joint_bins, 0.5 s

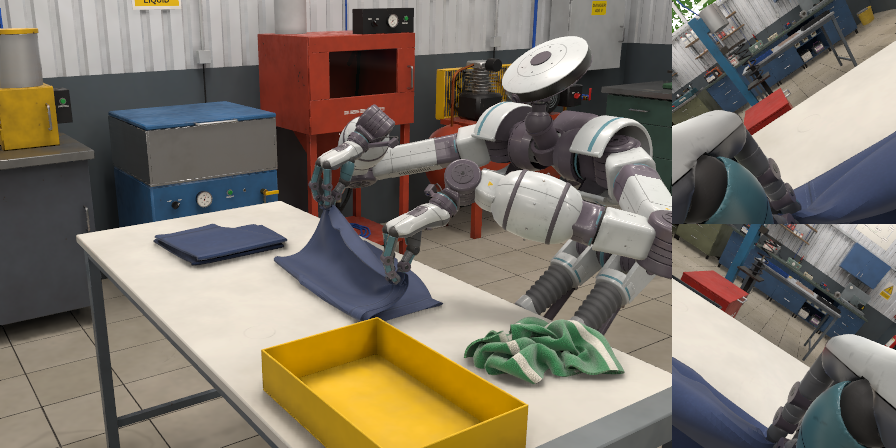R joints 105 49 -48 123 -137 92 -124, 770 -179 156, 26 1 -97, 97 0 26, 0, tips 19 48 152, 30 64 155, 4 64 154. L joints 112 54 -66 113 43 -74 57, 843 221 89, 25 0 -97, -97 0 -25, 0, tips 23 -45 153, 30 -64 155, 11 -61 155. Torso joints 238. Base. Camera 1753 1447 658, -50 -81 -29, -85 53 -1

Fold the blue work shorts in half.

103 144 123 157 106 116 145 0 128 128 128 128 128 128 128 128 128 119 136 124 141 112 136 141 1 128 128 128 128 128 128 128 128 128 129 128 128 128
